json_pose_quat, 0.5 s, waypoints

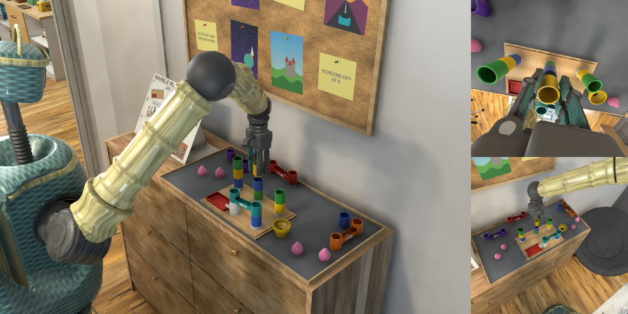R 766 -162 162, 0 0 -100, -11 -99 0, 34. Base. Camera -244 -1204 1026, 57 66 -49, 75 -67 -3
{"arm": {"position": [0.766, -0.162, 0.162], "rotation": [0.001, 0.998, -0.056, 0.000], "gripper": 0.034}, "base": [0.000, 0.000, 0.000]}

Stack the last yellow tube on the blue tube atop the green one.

{"arm": {"position": [0.767, -0.162, 0.134], "rotation": [0.001, 0.998, -0.056, 0.001], "gripper": 0.000}}
